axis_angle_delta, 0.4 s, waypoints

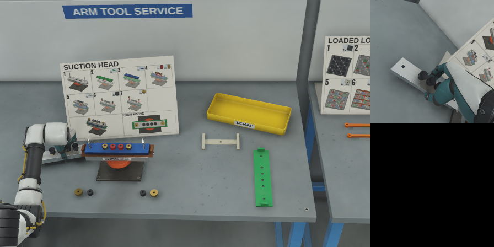R 609 -122 39, -1 0 -100, 97 24 -1, 38, tips 15 21 124, 23 74 125, 6 74 125, -10 42 56, -22 42 51. Base. Camera -596 -681 1379, 71 6 -70, 4 -100 -5

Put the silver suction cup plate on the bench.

position: 0.0 0.1 -0.6; rotation: 0.08 -0.01 1.00 0.3; gripper: 2.3; thumb: 0.4 3.9 -1.5; index: -0.2 -2.2 -0.6; middle: 0.0 -2.0 -0.7; ring: 0.0 0.0 0.0; little: 0.1 0.0 0.1
base: 0.0 0.0 0.0
